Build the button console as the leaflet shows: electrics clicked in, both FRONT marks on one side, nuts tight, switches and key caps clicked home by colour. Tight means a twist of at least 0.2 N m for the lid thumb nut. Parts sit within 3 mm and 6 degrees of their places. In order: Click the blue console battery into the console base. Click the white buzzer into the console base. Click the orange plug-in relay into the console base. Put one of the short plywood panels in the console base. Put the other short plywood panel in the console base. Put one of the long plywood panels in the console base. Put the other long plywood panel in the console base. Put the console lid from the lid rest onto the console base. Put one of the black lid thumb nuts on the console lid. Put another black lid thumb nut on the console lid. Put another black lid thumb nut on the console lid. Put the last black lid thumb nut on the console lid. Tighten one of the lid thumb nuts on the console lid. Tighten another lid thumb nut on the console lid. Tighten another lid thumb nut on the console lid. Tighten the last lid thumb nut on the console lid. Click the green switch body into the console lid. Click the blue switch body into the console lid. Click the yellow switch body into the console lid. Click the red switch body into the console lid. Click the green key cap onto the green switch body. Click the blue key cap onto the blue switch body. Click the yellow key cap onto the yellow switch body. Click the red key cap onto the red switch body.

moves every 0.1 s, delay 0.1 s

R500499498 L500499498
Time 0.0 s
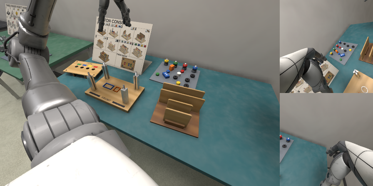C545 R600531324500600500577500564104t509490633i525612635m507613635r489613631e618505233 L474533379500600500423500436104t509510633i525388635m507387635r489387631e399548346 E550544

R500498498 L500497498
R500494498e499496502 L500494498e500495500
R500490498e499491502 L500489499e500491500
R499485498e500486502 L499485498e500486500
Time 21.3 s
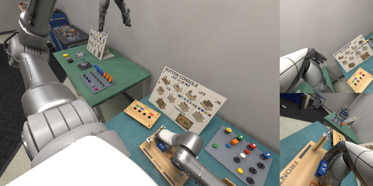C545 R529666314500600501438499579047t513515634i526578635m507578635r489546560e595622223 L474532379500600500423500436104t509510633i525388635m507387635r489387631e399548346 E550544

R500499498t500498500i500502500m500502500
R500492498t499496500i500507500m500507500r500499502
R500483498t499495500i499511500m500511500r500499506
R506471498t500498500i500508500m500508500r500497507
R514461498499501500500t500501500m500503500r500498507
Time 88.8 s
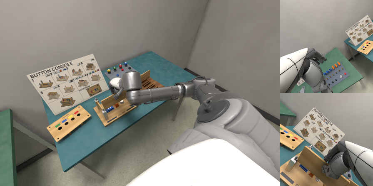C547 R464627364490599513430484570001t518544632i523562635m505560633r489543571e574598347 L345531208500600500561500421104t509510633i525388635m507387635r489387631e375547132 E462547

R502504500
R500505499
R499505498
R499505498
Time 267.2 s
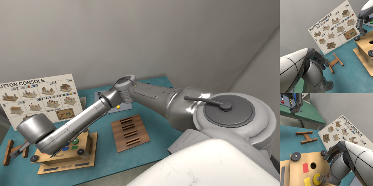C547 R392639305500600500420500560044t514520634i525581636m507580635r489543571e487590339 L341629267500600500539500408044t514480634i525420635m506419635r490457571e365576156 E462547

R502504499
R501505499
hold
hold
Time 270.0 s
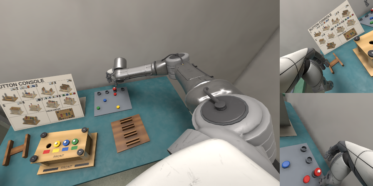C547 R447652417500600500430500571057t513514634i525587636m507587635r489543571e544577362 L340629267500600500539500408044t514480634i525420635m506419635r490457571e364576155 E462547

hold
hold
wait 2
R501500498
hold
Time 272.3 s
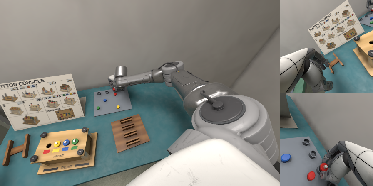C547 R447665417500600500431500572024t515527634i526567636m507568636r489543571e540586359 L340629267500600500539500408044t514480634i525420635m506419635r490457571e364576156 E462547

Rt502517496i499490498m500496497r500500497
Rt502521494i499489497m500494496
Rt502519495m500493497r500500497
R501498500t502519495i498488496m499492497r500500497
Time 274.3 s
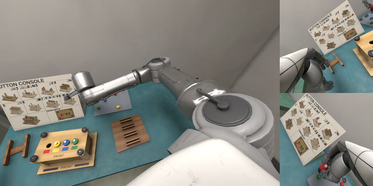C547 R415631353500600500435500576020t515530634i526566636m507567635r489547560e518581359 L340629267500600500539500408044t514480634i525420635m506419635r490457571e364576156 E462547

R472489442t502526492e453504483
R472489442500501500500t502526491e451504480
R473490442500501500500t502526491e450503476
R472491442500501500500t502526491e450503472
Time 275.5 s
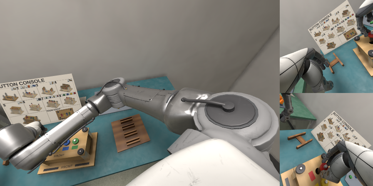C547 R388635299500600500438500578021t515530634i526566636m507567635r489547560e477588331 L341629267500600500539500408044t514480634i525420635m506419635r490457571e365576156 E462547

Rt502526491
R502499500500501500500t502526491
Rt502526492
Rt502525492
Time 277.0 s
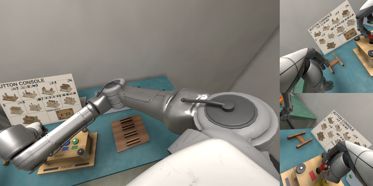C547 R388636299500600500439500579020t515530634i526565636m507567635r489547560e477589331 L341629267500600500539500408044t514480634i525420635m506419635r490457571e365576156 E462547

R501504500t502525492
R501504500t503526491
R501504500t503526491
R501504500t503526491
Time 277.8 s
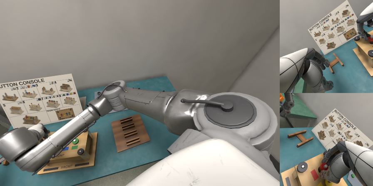C547 R387640299500600500439500579020t515530634i526565636m507567635r489547560e477591330 L341629267500600500539500408044t514480634i525420635m506419635r490457571e365576156 E462547

R501504499t503525492
R502504500t503525492
R502504500t503525492e500499500
R501503500t503525492i496483493
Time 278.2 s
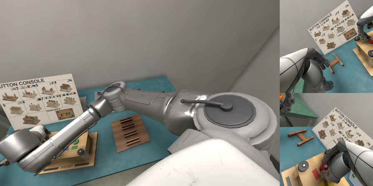C547 R387642299500600500439500579020t515530634i526565636m507567635r489547560e477592329 L341629267500600500539500408044t514480634i525420635m506419635r490457571e365576156 E462547

R501501500t503525492
Rt503525492
Rt503525492
Rt503525492
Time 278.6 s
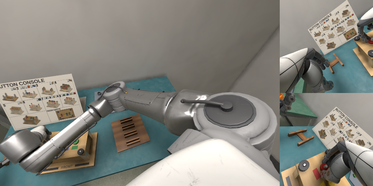C547 R387643299500600500439500579021t515529634i525565636m507567635r489547560e477592330 L341629267500600500539500408044t514480634i525420635m506419635r490457571e365576156 E462547

Rt503525492
Rt502516496i498489496m500495498
Rt500503500i500498500m500499500
R502498500t500499500i500501500m500501500
hold
Rt500500499i500501499m500501499
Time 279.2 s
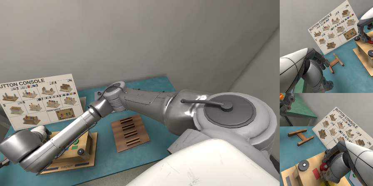C547 R387643299500600500439500579024t515527635i526567636m507568636r489547560e477592330 L341629267500600500539500408044t514480634i525420635m506419635r490457571e365576156 E462547

Ri500501500m500501500
R501496499t500497500i500504500m500504500
R501489499t499493500i500511500m500510500r500498504
R500484502t499491500i500512500m500511500r500499505
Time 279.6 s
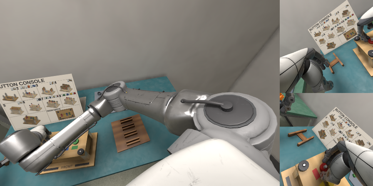C547 R387641299500600500439500579032t514524634i526572636m507573635r489546561e477591330 L341629267500600500539500408044t514480634i525420635m506419635r490457571e365576156 E462547

R496486508t499495500r500499506
R492490513t500499500r500499506
R491496514t500502500
R492500512r500498504
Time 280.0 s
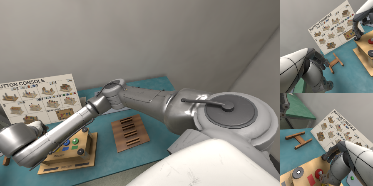C547 R384638304501600500439500579045t514520634i526581636m507581635r489544569e476588331 L341629267500600500539500408044t514480634i525420635m506419635r490457571e365576156 E462547

R496503506t500501500
R500505502
R502505500
R502504500e499499500
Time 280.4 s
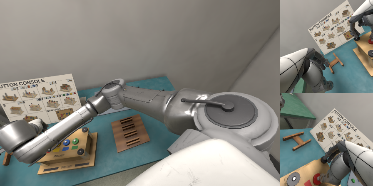C547 R383639305500600500438500579044t514521634i526581636m507581635r489543571e476589331 L341629267500600500539500408044t514480634i525420635m506419635r490457571e365576156 E462547

R502504500
hold
hold
R503495502t499496501i500503500m500503500
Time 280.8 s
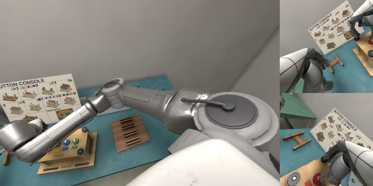C547 R382639305500600500438501579043t514521634i526581636m507581635r489543571e476588331 L341629267500600500539500408044t514480634i525420635m506419635r490457571e364576156 E462547

R505486505t499495501
R513486519500499501500
R523493534t500499500
R531503548500498500500e537498532
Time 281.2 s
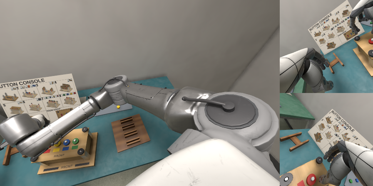C547 R388635313500600500438500578051t513517635i526583636m507584635r489543571e483587338 L341629267500600500539500408044t514480634i525420635m506419635r490457571e365576156 E462547

R534510554500498500500e542497533
R534514556500497500500e545499530
R535517556500497500500e547501526
R535517555500497500500e546498523
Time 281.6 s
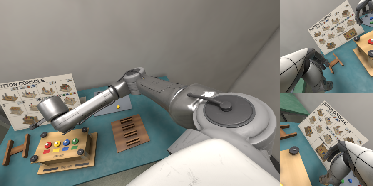C547 R399640333500600500435500576050t513517635i526584636m507584635r489543571e496586347 L341629267500600500539500408044t514480634i525420635m506419635r490457571e364576156 E462547

R535518555500497500500
R534518555
R534520554500498500500
R531519549500498500500e534498509
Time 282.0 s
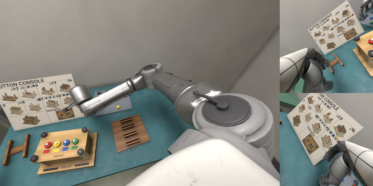C547 R413648356500600500432500574050t513517635i526584636m507584635r489543571e516586356 L341629267500600500539500408044t514480634i525420635m506419635r490457571e364576156 E462547

R527518543500498501500e526496507
R520517531
R514515520
R508508510501500500500
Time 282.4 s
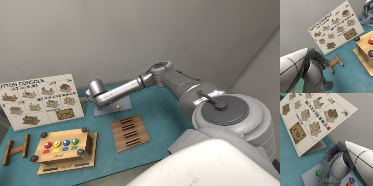C547 R423657373500600499430500572050t513517635i526584636m507584635r489543571e529586358 L340629267500600500539500408044t514480634i525420635m506419635r490457571e364576156 E462547

hold
hold
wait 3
R501500499
hold
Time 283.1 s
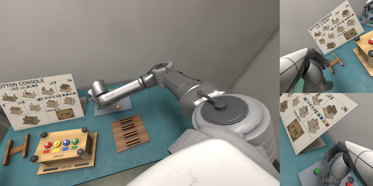C547 R424658374500600500430500572050t513517635i526584636m507584635r489543571e529586358 L340629267500600500539500408044t514480634i525420635m506419635r490457571e364576156 E462547

hold
R501499500
hold
Rt501503500i500497500m500498500
R501501500t501506500i500494500m500495500
R501505500i500494500m500495500
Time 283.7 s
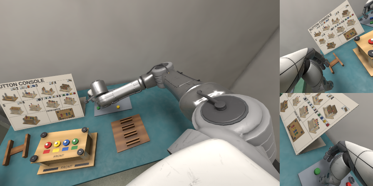C547 R424658373500600500430500572048t513519635i526582636m507583635r489543571e529586358 L340629267500600500539500408044t514480634i525420635m506419635r490457571e364576156 E462547

R501510499t501506500i500493500m500495500
R501513499t501505500i500493500m500495500
R501516500500500501500t501505500i500493500m500495500
R501518500t501505500i500493500m500495500
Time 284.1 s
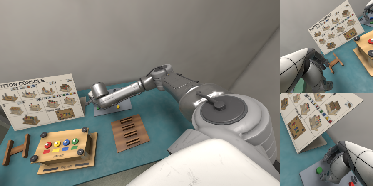C547 R423664373500600500430500572031t515526635i526572636m507575635r489543571e528590357 L340629267500600500539500408044t514480634i525420635m506419635r490457571e364576156 E462547

R501517499t501505500i500493500m500495500
R501515500t501505500i500493500m500495500
R502511500t501505500i500493500m500495500
R502508499t501505500i500493500m500495500
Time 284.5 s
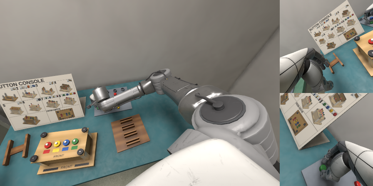C547 R423670373500600500430500572019t515531635i526564636m507569636r489543571e528594355 L340629267500600500539500408044t514480634i525420635m506419635r490457571e364576156 E462547

R502504500500500500500t500501500i499498499m500494500
Rm500494500
Rt501510497i498492497m499497498
Rt502519495i498488497m499496497r500500497
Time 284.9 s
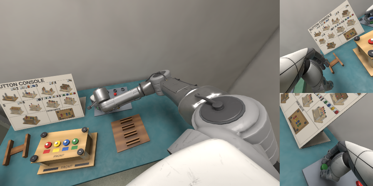C547 R423671374500600500430500572017t515531635i526563636m507565636r489543571e527595354 L340629267500600500539500408044t514480634i525420635m506419635r490457571e364576156 E462547

Rt503525492i498486496m499493496
Rt502524493r500500497
Rt502523492r500500497
Rt502522492r500500497
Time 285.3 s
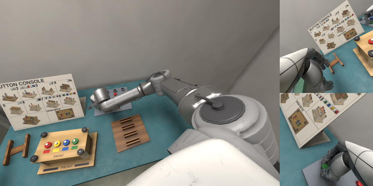C547 R423671374500600500430500572014t516533635i527561636m506565635r489543568e527595354 L340629267500600500539500408044t514480634i525420635m506419635r490457571e364576156 E462547

R501501499t502522492r500500497
Rt502522493m500492496r500501497
R501499499t502522493r500501497
R501492499t502522493r500501497e498493504
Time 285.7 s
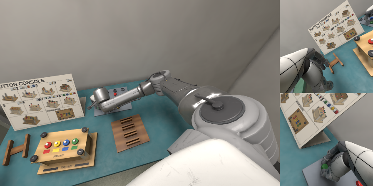C547 R423671373500600500430500572014t516533634i527561636m506565635r489544563e527595354 L340629267500600500539500408044t514480634i525420635m506419635r490457571e364576156 E462547

R501482498t502522493r500501498e500487507
R501470494500499500500t501522493
R501462486500498500500t501522493r500502499
R500457474500498500500t501522493
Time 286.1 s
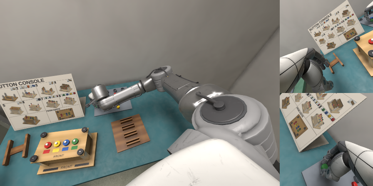C547 R423660370499600500429499571014t516534634i527562636m506565635r489545561e529589357 L341629267500600500539500408044t514480634i525420635m506419635r490457571e364576156 E462547

R499457462500497500500t501522493e497482507
R498460453499497499500t501522493
R497466448499497499500t501522493m500492497
R497470445500496499500t501522493
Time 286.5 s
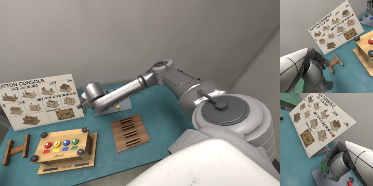C547 R422644353499600500427499568014t516534634i527562636m507565635r489546561e527584359 L340629267500600500539500408044t514480634i525420635m506419635r490457571e364576156 E462547

R497472443500496499500t501522493e479495499
R498475442499496499500t501521493e475496497
R497477441499496499500t501521493e471499494
R497481440500496499500t501521493e467503490
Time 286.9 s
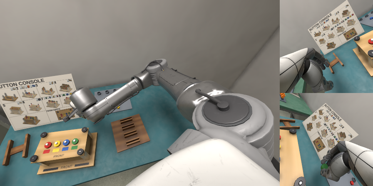C547 R420634329499600500423500564014t516534634i527562636m507565635r489546561e518583358 L340629267500600500539500408044t514480634i525420635m506419635r490457571e364576156 E462547

R497485441500496500500t501521493e465505487
R498495446t501521493e468510485
R498505455499498499500t501521493
R499514471t501521493
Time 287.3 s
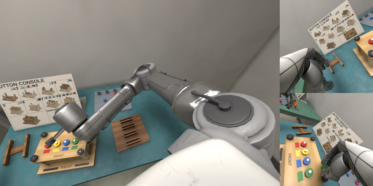C547 R419631309499600500421499561014t516534634i527562636m507565635r489546561e508585354 L341629267500600500539500408044t514480634i525420635m506419635r490457571e364576156 E462547

R501517485t501521493i496486495
R502512495500499500500t501521493
Rt501521493
Rt501521493
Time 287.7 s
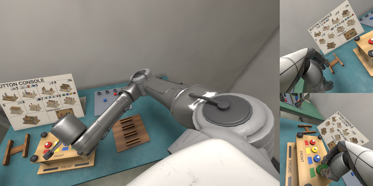C547 R419637303500600500420500560014t516534634i527562637m507565635r489546561e504590350 L341629267500600500539500408044t514480634i525420635m506419635r490457571e364576156 E462547

Rt501521493
R501499499t501521493
R500501499500500501500t501521493
R500503499t500521493
R501505499t500521493
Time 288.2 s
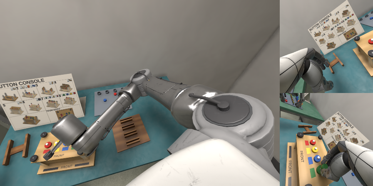C547 R419637303500600500420500560014t516534634i527562637m507565635r489546561e504590350 L341629267500600500539500408044t514480634i525420635m506419635r490457571e364576156 E462547

R501505499t500521493
R501505500t500521493
R501505500t500521493
R502506500t500521493
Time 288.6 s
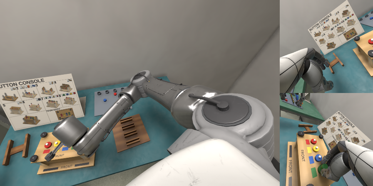C547 R418640303500600500420500560014t516534634i527562637m507565635r489546561e504592349 L341629267500600500539500408044t514480634i525420635m506419635r490457571e364576156 E462547

R502506500t500521493
R502505500t500521493
R502507500t500521493i497487495
Rt500521493
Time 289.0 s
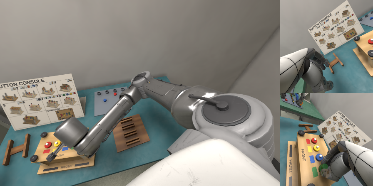C547 R418641303499600500420499560014t516533634i527561637m507565635r489546561e505593349 L340629267500600500539500408044t514480634i525420635m506419635r490457571e364576156 E462547

Rt500522493
Rt500521493
Rt500522493
Rt500517495i497490497m500494498
Rt500507498i499496499m500498499
Rt500499500i500501500m500501500
hold
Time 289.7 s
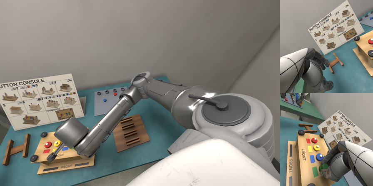C547 R418641303499600500420499560015t516532634i527561636m507565634r489546561e505593349 L340629267500600500539500408044t514480634i525420635m506419635r490457571e364576157 E462547

R502502500i500501500
Rt500500499i500501500m500502501
R502500500t500498500i500503500m500504501
R502494500t499495500i500509500m500509502r500499503e497493502
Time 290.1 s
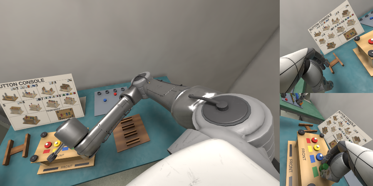C547 R418642303499600500420499560017t515531634i527562636m507566634r489546561e505594348 L341629267500600500539500408044t514480634i525420635m506419635r490457571e364576156 E462547

R502484501t499492500i499516499m500514502r500499505
R503473507t499491500i499516499m500513501r500499506
R504467517500501500500t498490500i499513499m500511500r500499506
R507472535500502500500i499508500m500507500r500499505
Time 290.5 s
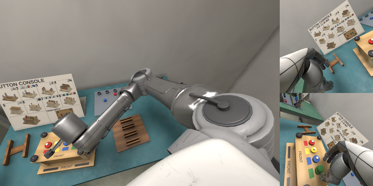C547 R419634305499600500420500560041t514522634i526579635m507580636r489545566e505590350 L341629267500600500539500408044t514480634i525420635m506419635r490457571e365576156 E462547

R509483551500502500500m500503500r500499504e530477521
R511494560500503500500t500500499m500500499r500499502e537480520
R511502563500503500500t500501500m500499500e537485516
R511509562500503500500e535491511
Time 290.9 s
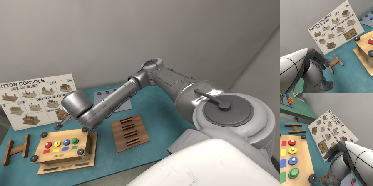C547 R422629330500600500423500563051t513517634i525584635m507584635r489544571e520580359 L341629267500600500539500408044t514480634i525420635m506419635r490457571e364576156 E462547

R510513561500503500500e532494508
R510514561500504501500e528494506
R511515561501504501500
R511516561501504501500
